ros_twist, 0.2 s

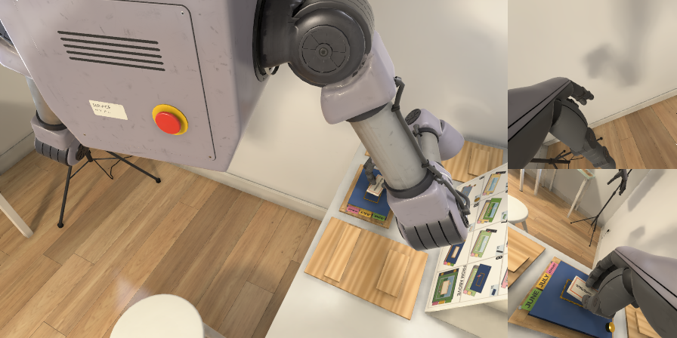R 347 -364 814, 1 0 -100, 33 94 0, 17, tips 16 32 123, 22 60 123, 5 68 126, -12 43 56, -28 40 51. L 487 386 893, 0 0 -100, -100 0 0, 96, tips 15 12 123, 26 -105 124, 5 -106 125, -16 -106 122, -40 -102 103. Base. Camera -405 -270 1619, 65 23 -73, 29 -96 -5

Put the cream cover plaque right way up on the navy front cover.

right_twist: {linear: {x: 0.004, y: 0.021, z: -0.006}, angular: {x: 0.00, y: 0.02, z: 0.47}}
right_gripper: {position: 0.002}
right_thumb: {thumb_x: 0.000, thumb_y: 0.000, thumb_z: 0.000}
right_index: {index_x: 0.000, index_y: 0.000, index_z: 0.000}
right_middle: {middle_x: 0.000, middle_y: 0.000, middle_z: 0.000}
right_ring: {ring_x: 0.000, ring_y: 0.000, ring_z: 0.000}
right_little: {little_x: 0.000, little_y: 0.000, little_z: 0.000}
left_twist: {linear: {x: 0.000, y: 0.000, z: 0.000}, angular: {x: 0.00, y: 0.00, z: 0.00}}
left_gripper: {position: 0.096}
left_thumb: {thumb_x: 0.000, thumb_y: 0.000, thumb_z: 0.000}
left_index: {index_x: 0.000, index_y: 0.000, index_z: 0.000}
left_middle: {middle_x: 0.000, middle_y: 0.000, middle_z: 0.000}
left_ring: {ring_x: 0.000, ring_y: 0.000, ring_z: 0.000}
left_little: {little_x: 0.000, little_y: 0.000, little_z: 0.000}
cmd_vel: {linear: {x: 0.000, y: 0.000}, angular: {z: 0.00}}
